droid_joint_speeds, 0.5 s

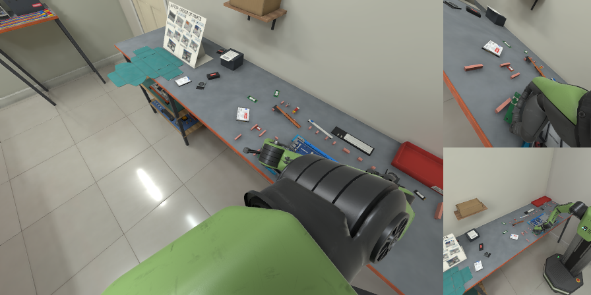R joints -35 49 134 -89 91, 288 -378 9, 1 -2 -100, 53 -85 2, 3, tips 18 33 107, 18 59 108, 6 43 66, -10 41 58. Torso joints 691. Base. Camera 108 -37 631, 44 -27 -86, -53 -85 0

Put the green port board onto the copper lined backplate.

[0.01, 0.00, 0.00, -0.01, 0.00, 1.00, 0.000, 0.000, 0.000, 0.000, 0.000, 0.000, 0.000, 0.002, -0.002, 0.000, 0.002, -0.003, 0.099, 0.000, 0.000, 0.000]
